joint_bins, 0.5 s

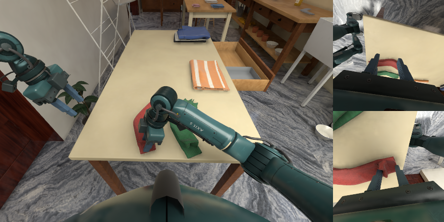R joints 46 6 -57 94 -125 96 -33, 398 74 173, -7 32 -94, -98 -19 1, 36. L joints 112 68 -114 103 -70 70 -62, 457 297 306, 10 -32 -94, 99 -1 11, 49. Torso joints 377. Base. Head 0 46. Camera 110 0 638, 70 0 -72, 0 -100 0

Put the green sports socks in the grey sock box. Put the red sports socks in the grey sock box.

131 131 132 144 134 139 140 84 127 126 128 128 129 127 129 114 128 128 128 128 128 128
